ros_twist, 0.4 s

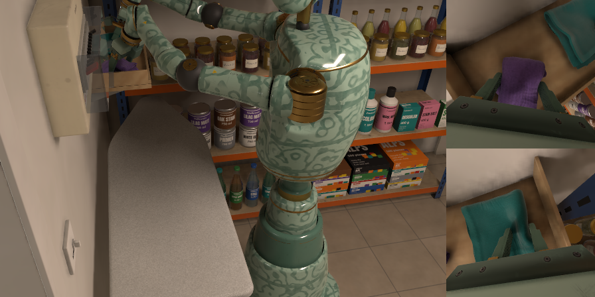R 691 -362 1225, 48 8 -87, 16 -99 0, 36. L 616 -114 1222, 44 -25 -86, -50 -86 -1, 76. Base. Camera 203 1281 1893, 4 -81 -58, -100 -5 1

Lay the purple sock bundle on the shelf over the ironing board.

right_twist: {linear: {x: -0.001, y: 0.001, z: 0.015}, angular: {x: 0.00, y: 0.00, z: 0.00}}
right_gripper: {position: 0.036}
left_twist: {linear: {x: 0.001, y: -0.001, z: 0.015}, angular: {x: 0.00, y: 0.00, z: 0.00}}
left_gripper: {position: 0.076}
cmd_vel: {linear: {x: 0.000, y: 0.000}, angular: {z: 0.000}}
